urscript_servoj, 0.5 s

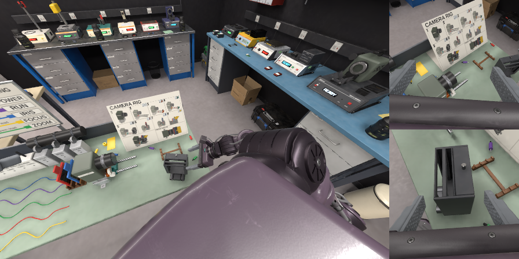R joints -48 18 34 132 -63 -10 -156, 317 -245 166, 58 50 -64, 65 -76 0, 86. L joints 62 61 -35 103 -69 20 -114, 550 161 473, 34 -78 -53, -92 -38 -3, 110. Torso joints 890. Base. Camera 106 -55 746, 43 -45 -78, -72 -69 0
servoj([-0.8391, 0.3064, 0.5983, 2.2989, -1.1069, -0.1822, -2.7288]) # right
rq_move(55) # right
servoj([1.0879, 1.0566, -0.6179, 1.7903, -1.2119, 0.3525, -1.9969]) # left
rq_move(0) # left
set_torso([0.890])
set_base([0.000, 0.000, 0.0000])

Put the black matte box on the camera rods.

servoj([-0.7683, 0.3043, 0.4864, 2.2323, -1.0492, -0.2544, -2.7800]) # right
servoj([1.0867, 1.0582, -0.6166, 1.7926, -1.2112, 0.3530, -1.9957]) # left
